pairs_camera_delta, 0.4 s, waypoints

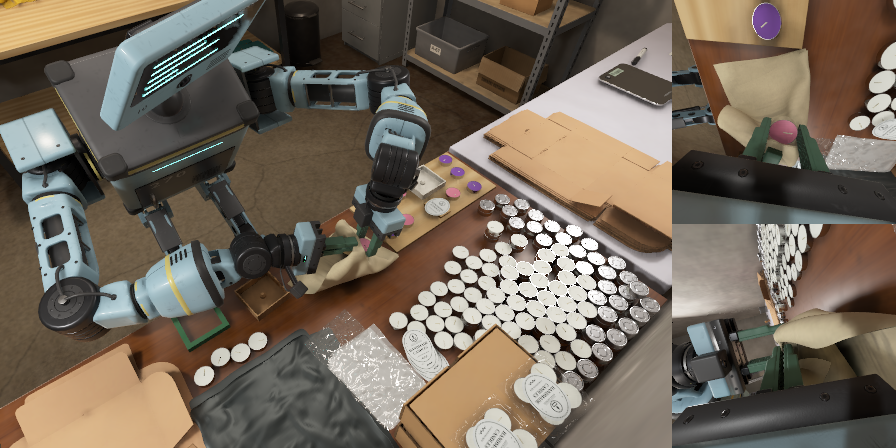R 30 42 864, 92 -8 38, -22 70 68, 3. L 64 40 878, -18 69 70, 48 69 -55, 36. Base. Camera 789, -2 -65 -76

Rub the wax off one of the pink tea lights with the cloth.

R: position x=+1 y=-1 z=+2 rotation rx=+0.0 ry=-0.2 rz=-0.1 grip=+1 | L: position x=-4 y=-4 z=+4 rotation rx=-5.7 ry=+20.2 rz=+20.9 grip=-4 | base forward=+0 left=+0 turn_left=+0.0
